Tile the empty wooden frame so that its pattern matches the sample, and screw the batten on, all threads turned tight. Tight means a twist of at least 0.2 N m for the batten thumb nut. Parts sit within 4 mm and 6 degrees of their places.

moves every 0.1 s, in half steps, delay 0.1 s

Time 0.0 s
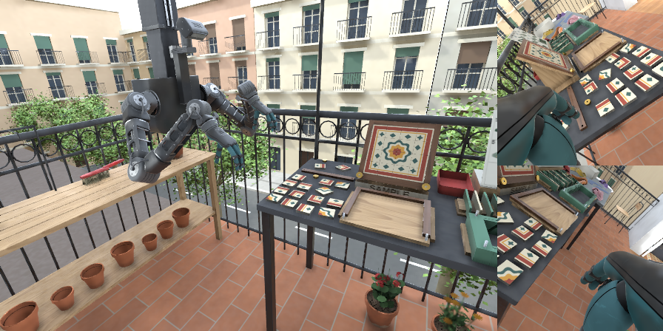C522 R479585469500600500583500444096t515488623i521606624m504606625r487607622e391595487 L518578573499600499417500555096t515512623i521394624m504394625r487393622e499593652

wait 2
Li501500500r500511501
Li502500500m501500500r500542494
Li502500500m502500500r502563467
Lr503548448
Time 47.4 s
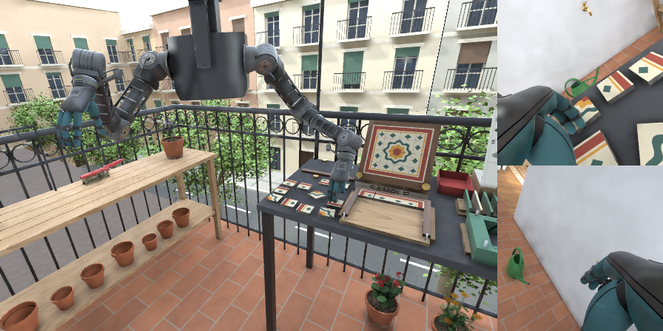C522 R387542423500600500492500400096t515488623i521606624m504606625r487607622e359553508 L582625470500600500552500585062t516492625i524415626m506415625r490459566e567557570

L501498498
hold
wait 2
L498526499500496500500
L496548498500494500500t499501500i500499500
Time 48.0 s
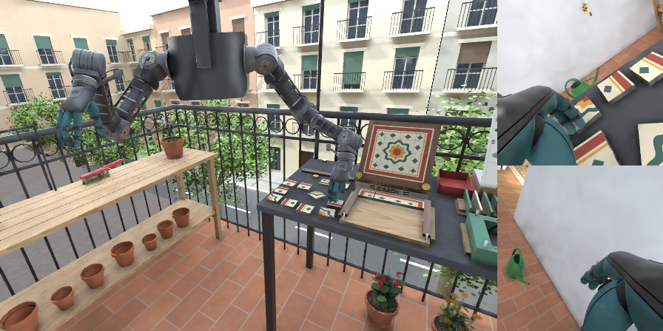C522 R387542423500600500492500400096t515488623i521606624m504606625r487607622e359553508 L582625469500600500552500585062t516492625i524415626m506415625r490459566e566557569

L496546498t500495500i500502500m500503500
L498526499t500496500i500504500m500505500
Lt500496500i500509500m500505500
Lt500502500i500505500m500505500
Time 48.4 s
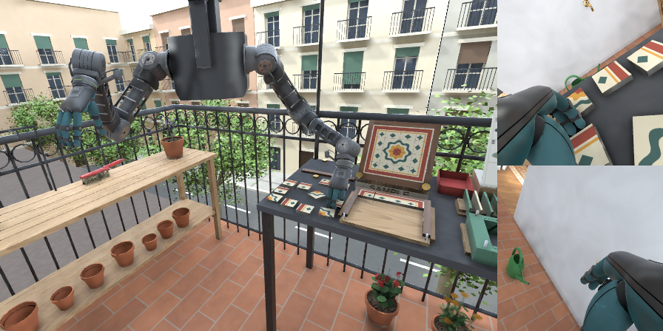C522 R387542423500600500492500400096t515488623i521606624m504606625r487607622e359553508 L582632469500600500550500587057t516489625i524417626m506418625r490459566e565559568

L499502502i500505500m500505500
Lt500488499i499505499m500505499r500500499
Lt501474496i499511498m500510497r500500497
Lt502464492i499515497m500515496
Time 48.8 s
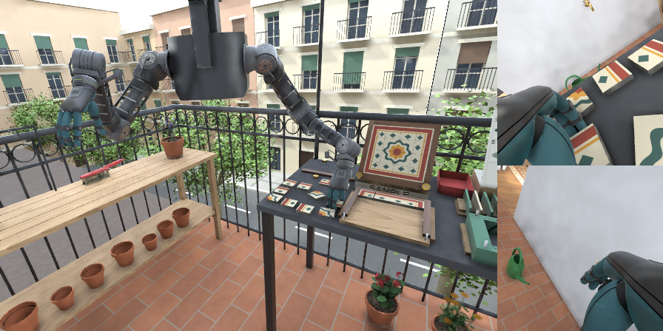C522 R387542423500600500492500400096t515488623i521606624m504606625r487607622e359553508 L582632469500600500550500587051t515488625i523422625m506422625r490459565e565559568

L500494500t502468493i499514498m500514496r500500497
L500482500t502470493i499515497m499515496r500500497
L506466497500496500500t502474495i499513498m499514497
L515452492500488500500t502478496i499511498m499511497r500499497
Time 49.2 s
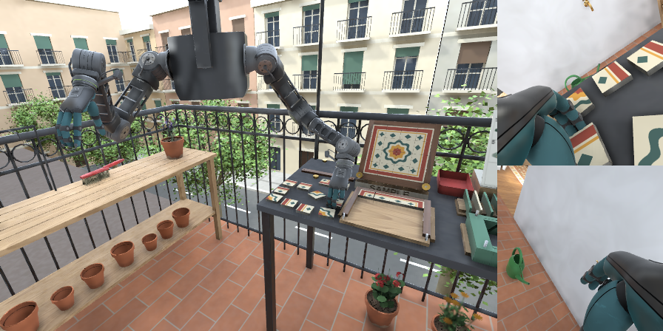C522 R387542423500600500492500400096t515488623i521606624m504606625r487607622e359553508 L582629469500600500549500587049t515487624i524423625m506422625r490459560e565558569

L538450484500472500500t501481497i499509499m500510498
L561456476500452500500t501483498i499508499m500508498r500499497
L588470463500432500500t501485498i499507499
L608482456500418500500t500486498r500499498
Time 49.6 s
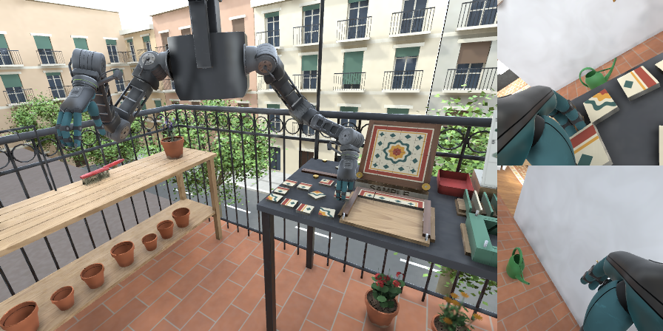C522 R387542423500600500492500400096t515488623i521606624m504606625r487607622e359553508 L591621465500600500526500596050t515487624i524422625m506422625r490458557e565558568

L617490452498410499500e479534441
L620496451499408497500t500484498i500508499r500499499e475538425
L617500452499408497500t501482498m500509498
L617500452501410498500t501481498i500509499
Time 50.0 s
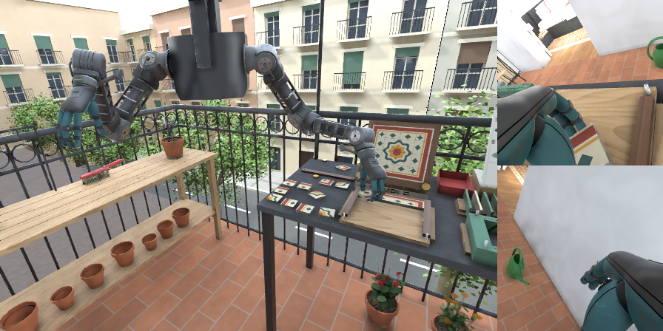C522 R387542423500600500492500400096t515488623i521606624m504606625r487607622e359553508 L615620456499600500464500593050t515488624i524423625m506422625r490457556e562565553

L605500457501420498500
L588502463499432497500t501482498
L563506475500450496500i499508499
L541508483502468496500
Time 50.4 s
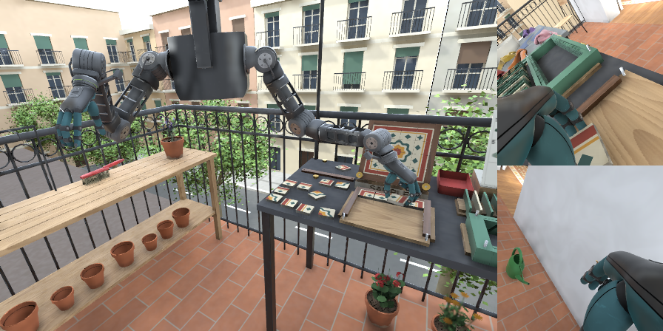C522 R387542423500600500492500400096t515488623i521606624m504606625r487607622e359553508 L635620448499600499422500562050t515488624i524423625m507422625r490457556e561566534

L520504493501484498500
hold
hold
L500502500
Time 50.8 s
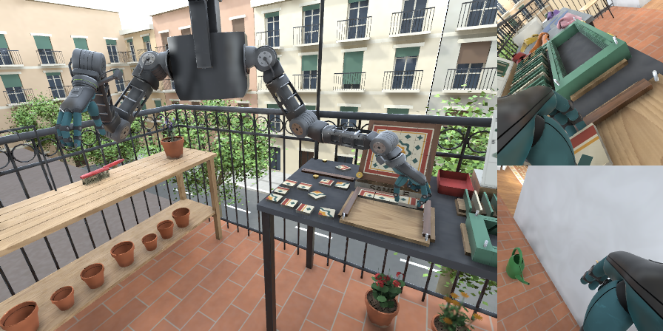C522 R387542423500600500492500400096t515488623i521606624m504606625r487607622e359553508 L638621446500600500416500554050t515488624i524423625m507422625r490457556e561565530

hold
hold
L503516495503500499500
L503534490
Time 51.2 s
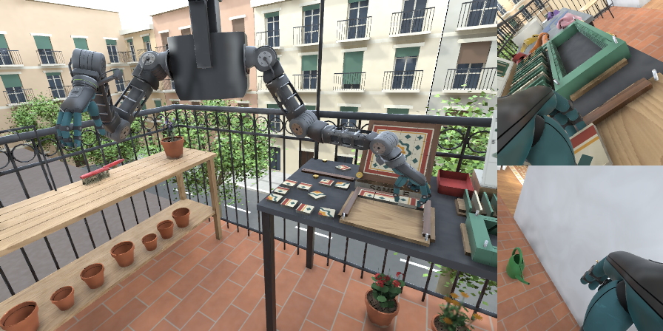C522 R387542423500600500492500400096t515488623i521606624m504606625r487607622e359553508 L639622446500600500416500554050t515488624i524423625m506422625r490457556e561565529

L503536495503500499500
L504524502
L507514508
L507508508
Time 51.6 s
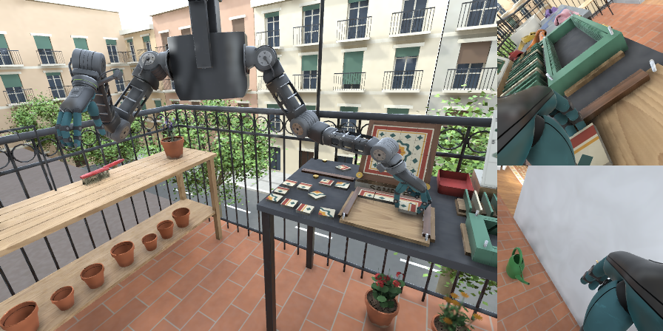C522 R387542423500600500492500400096t515488623i521606624m504606625r487607622e359553508 L639628446500600502416499554050t515488624i524423625m506422625r490457556e562565527

L503506506
L501506503t501487499i499506500m499507499
L499502502499500497500t500496500i500502500m500502500
L497498501495500493500t500501500i500499500m500499500
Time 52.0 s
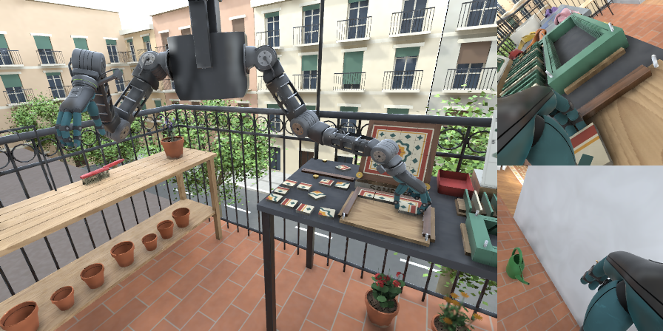C522 R387542423500600500492500400096t515488623i521606624m504606625r487607622e359553508 L640629446500600501416500554051t516488625i524422626m506422625r490457556e561565528

L494492499485502478500t500503500i500497500m500497500
L490488497478502470500t500504500i500495500m500495500
L502490492483502477500t499504500i500493500m500494500r500502504
L521494486t499501500i500495500r500501505
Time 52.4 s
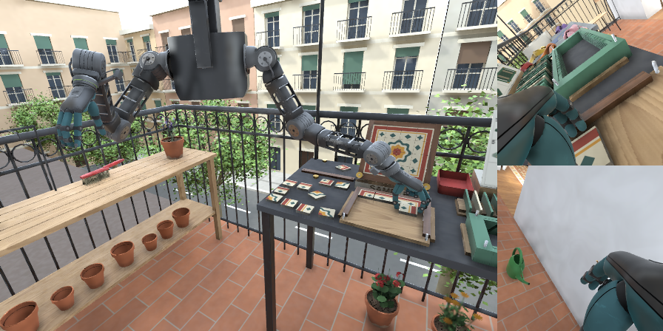C522 R387542423500600500492500400096t515488623i521606624m504606625r487607622e359553508 L639627445515598490418518554059t516492625i524418626m507418625r490457556e556569533

L533496481r500501506
L528498486r500501506
L513502493
Lr500501503
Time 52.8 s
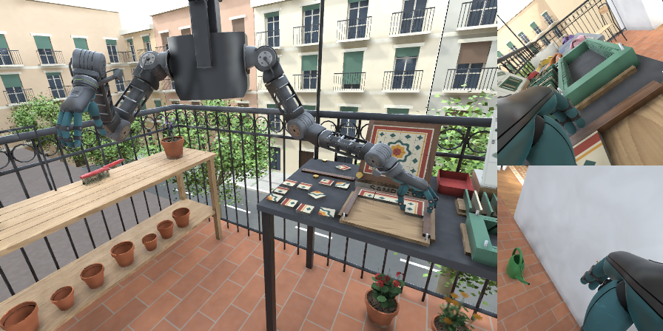C522 R387542423500600500492500400096t515488623i521606624m504606625r487607622e359553508 L644626442517598489418520554065t515494625i524414626m507415625r490459564e559566529

Lt500497500
Lt500496500
L500500500t500495500
L495494504
L490488506498502499500t500495500
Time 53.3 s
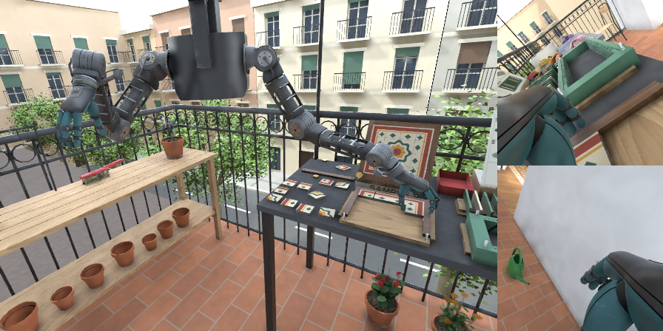C522 R387542423500600500492500400096t515488623i521606624m504606625r487607622e359553508 L644626442517598489418520554064t515494624i524414626m507415625r490460566e559567530

L483474511500508500500t500495500
L475464516503520504500t500499500
L453470529508540507500t500502500
L429486543510560510500
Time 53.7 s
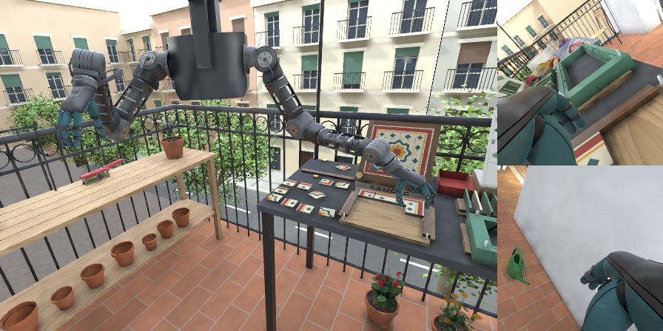C522 R387542423500600500492500400096t515488623i521606624m504606625r487607622e359553508 L640621445515598488423519561060t515489624i524414626m507415625r490460566e561567540

L407498554514576512500
L399500557516584513500
L397500556519586510500
L394500557519584508500e545438563
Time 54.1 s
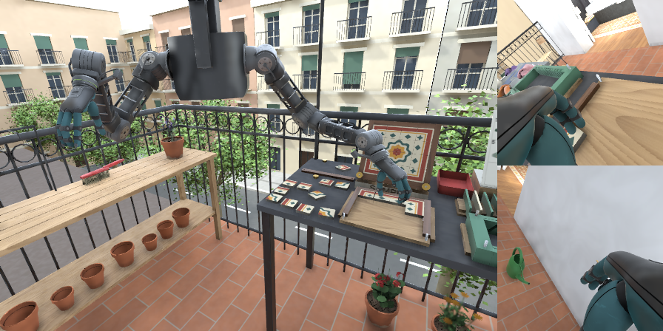C522 R387542423500600500492500400096t515488623i521606624m504606625r487607622e359553508 L621620456504600494464507593062t515491624i524414626m507415625r490460566e573555562

L394500558511584506500e526452553
L393502560504586505500e513464548
L396502562501586503500
L397500560501586503500
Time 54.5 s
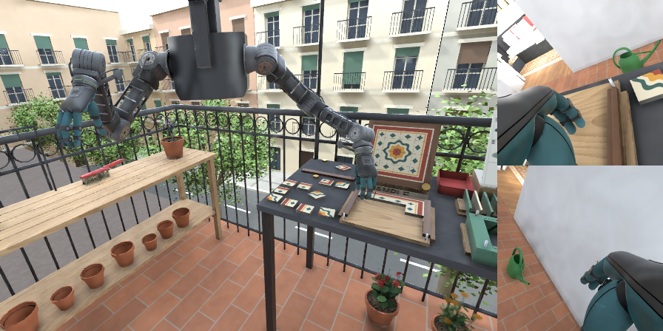C522 R387542423500600500492500400096t515488623i521606624m504606625r487607622e359553508 L600620468501600500523500597062t515491624i524414626m507415625r490460566e576547572

L395500559501584503500
L396502558501582503500
L407506554501574503500
L422512547501564503500
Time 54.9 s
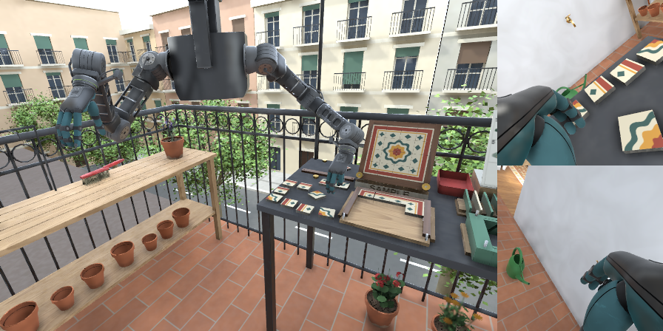C522 R387542423500600500492500400096t515488623i521606624m504606625r487607622e359553508 L579620480501600500573500569062t515491624i524414626m507415625r490460566e578543576

L446522532499546502500
L465528519500530500500
L483520511502514501500
L494508503502506501500
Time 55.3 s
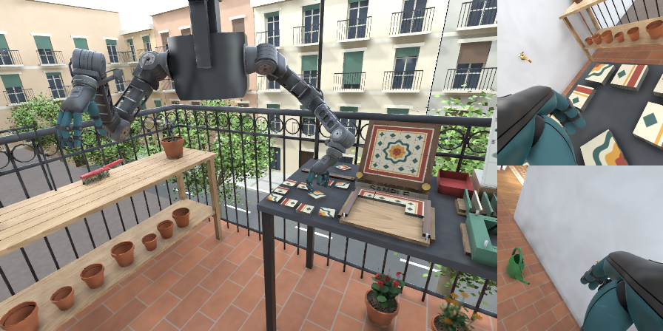C522 R387542423500600500492500400096t515488623i521606624m504606625r487607622e359553508 L568624486500600500590500544062t515491624i524414626m507415625r490460566e578543575

hold
hold
L500500504500496500500
L502500508
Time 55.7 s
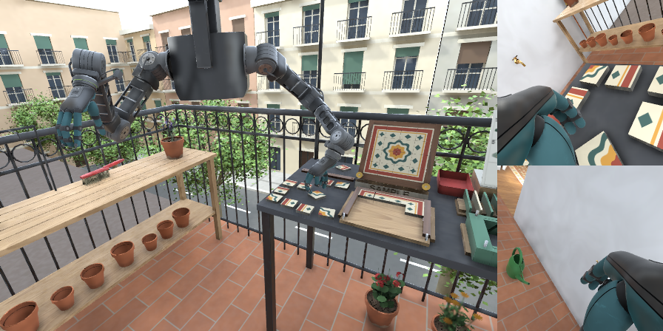C522 R387542423500600500492500400096t515488623i521606624m504606625r487607622e359553508 L568625487500600500590500543062t515491624i524414626m507415625r490460566e578543575

L502500508500496500500
hold
hold
hold
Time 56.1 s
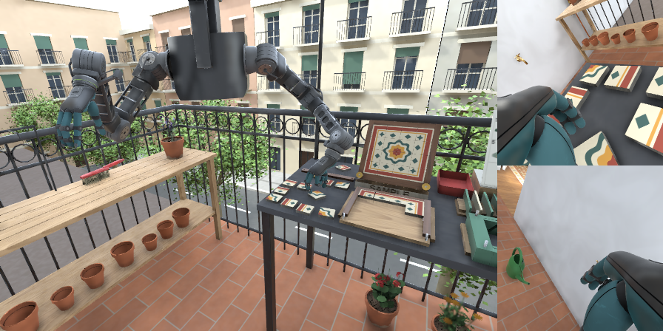C522 R387542423500600500492500400096t515488623i521606624m504606625r487607622e359553508 L568625488500600500589500546062t515491624i524414626m507415625r490460566e578542577

L498526499
L496550498i500499500
L496546498t500495500i499502500m500503500
L498526499i500504500m500505500
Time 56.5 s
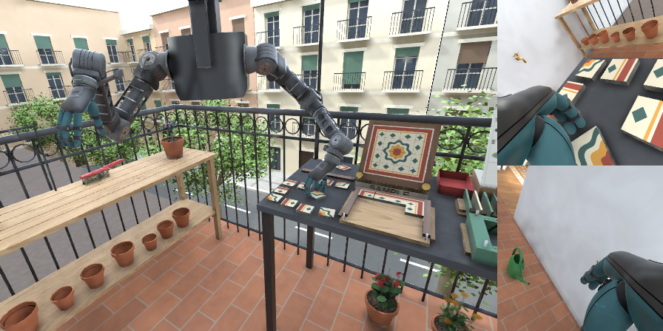C522 R387542423500600500492500400096t515488623i521606624m504606625r487607622e359553508 L568632488500600500589500546061t515491624i524414626m506415625r490460566e576545574

Lt499500500i500509500m500505500
L502504501t500502500i500504500m500505500
Li500505500m500505500
Lt500495500i499503500m500502500
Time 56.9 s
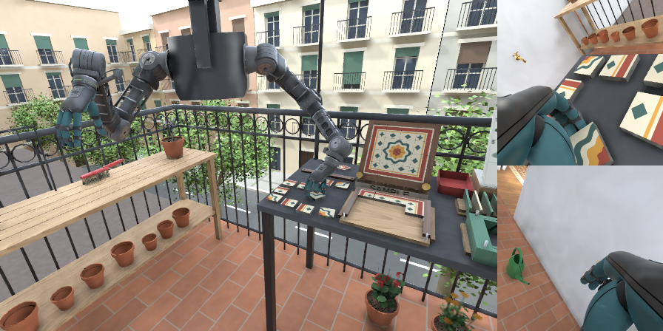C522 R387542423500600500492500400096t515488623i521606624m504606625r487607622e359553508 L567632487499600500589501546055t516490624i524419626m507421625r490460566e576546574

Lt501481498i499509499m499508498r500500498
Lt502468494i498515498m499513497r500500497
Lt502467492i499516497m499516495r500500497
Li499517497m500517495r500500497
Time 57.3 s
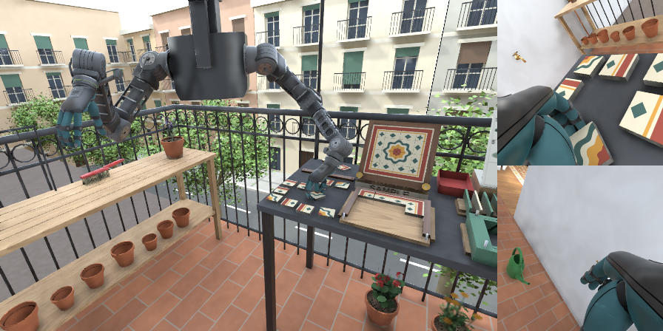C522 R387542423500600500492500400096t515488623i521606624m504606625r487607622e359553508 L568632487500600500589500546049t516485624i523421625m506421625r490460563e576546574

L501496503t501473494i499516497m500516496r500500497
L501486503t500476495i499513498m500513497r500500497
L504466497500498500500t500479497i499511499m500511498r500499497
L511452492500490500500t500482497i499509499m500509498r500499497
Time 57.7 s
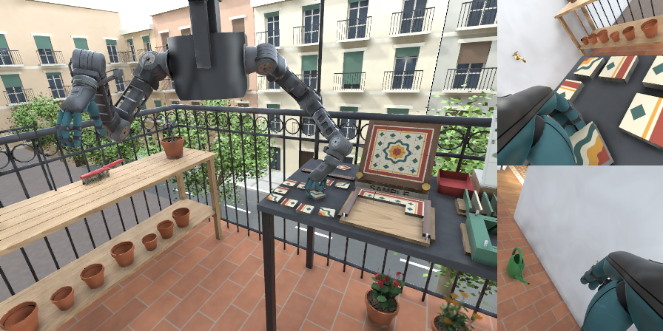C522 R387542423500600500492500400096t515488623i521606624m504606625r487607622e359553508 L568629487500600500589500546050t515486624i524422625m506422625r490459559e577545575

L527450483500472500500t500485498i499508499m500509498
L546458475500454500500t501486498m500508498r500499498
L566470463500434500500t501487498i500507499
L579480454500420500500t501486498m499509498r500499499
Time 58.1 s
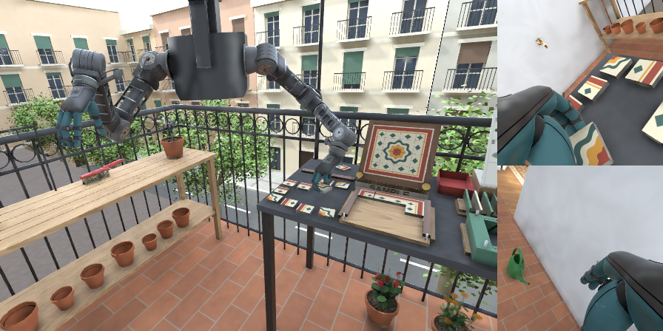C522 R387542423500600500492500400096t515488623i521606624m504606625r487607622e359553508 L577621482500600500571500571050t515487624i524422625m507422625r490458556e576543578

L586488451500414500500t501484498i499508499r500499499e487514500
L586496451498414499500t501482498m499510498
L587498449499414497500t501481498
L587500449499412497500i500509499
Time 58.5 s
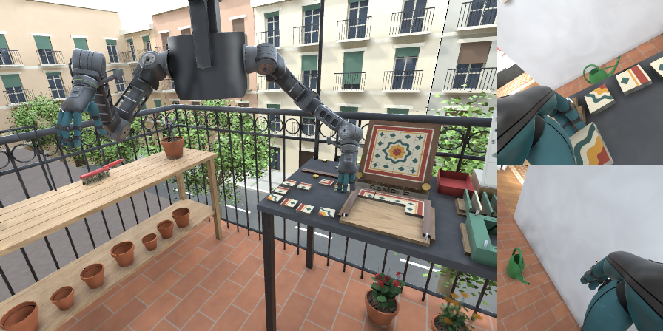C522 R387542423500600500492500400096t515488623i521606624m504606625r487607622e359553508 L594619473499600500517500598050t515487624i523422625m506422625r490457555e573547577

L585498448499412497500
L587500449499412497500e456566442
L587500449499412497500
L584500450498412499500
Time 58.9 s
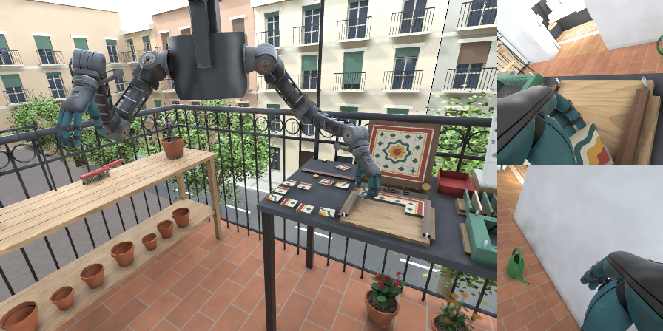C522 R387542423500600500492500400096t515488623i521606624m504606625r487607622e359553508 L612619462499600500457500590050t515487625i524422625m506422625r490457555e565559566

L577500455501422498500
L564502462501434498500t501483498i499508499m500509498
L547504471502452496500
L528508481501468498500
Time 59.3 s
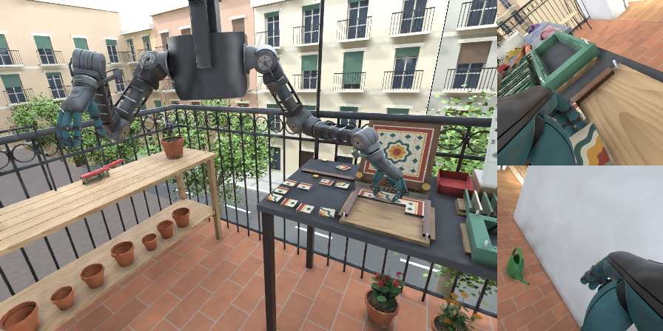C522 R387542423500600500492500400096t515488623i521606624m504606625r487607622e359553508 L625620454499600500420499560050t515487625i524422625m506422625r490457555e560567548

L514506491
L504504497501496498500
L502500501
hold
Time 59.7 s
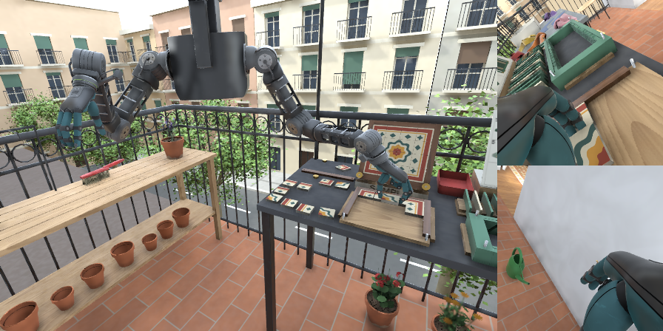C522 R387542423500600500492500400096t515488623i521606624m504606625r487607622e359553508 L627621453500600500417500555050t515487625i524422625m506422625r490457555e559567545

L501502498
L503518499501498498500
L503534499504498497500
L504536502
L505524503
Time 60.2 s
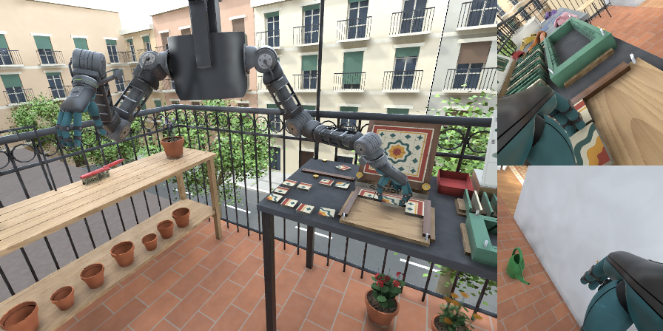C522 R387542423500600500492500400096t515488623i521606624m504606625r487607622e359553508 L627626453501600502416500555050t515487625i524422625m506422625r490457555e559568543

L507514508
L505508507
L503506506
L503506504t501487499i499506500m500507499
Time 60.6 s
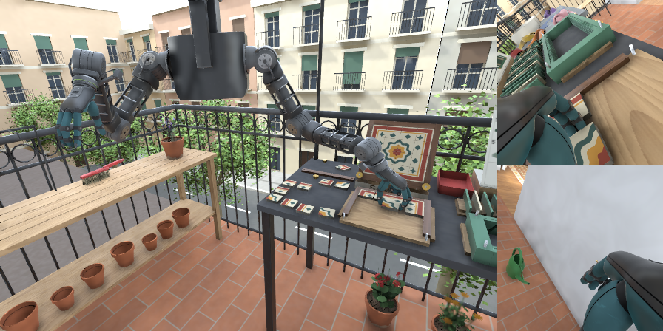C522 R387542423500600500492500400096t515488623i521606624m504606625r487607622e359553508 L628628454501600502416500555050t515487625i524422625m506422625r490457555e559568543

L501502503499498497500t500496500i500502500m500502500
L497498501495498493500t500501500i500499500m500499500
L493492501484500480500t500503500i500497500m500497500
L491488495476500469500t500504500i500495500m500495500
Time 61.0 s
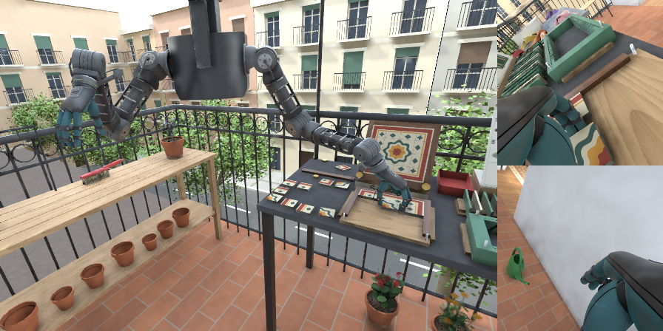C522 R387542423500600500492500400096t515488623i521606624m504606625r487607622e359553508 L628628454505600499416505554053t516489625i524421626m507421625r490457555e556569545

L503492490483500477500t499504500i500494500m500494500r500502505
L521496482t499502500r500501505
L535498482r500501505
L528498486498500499500t500498500r500501506
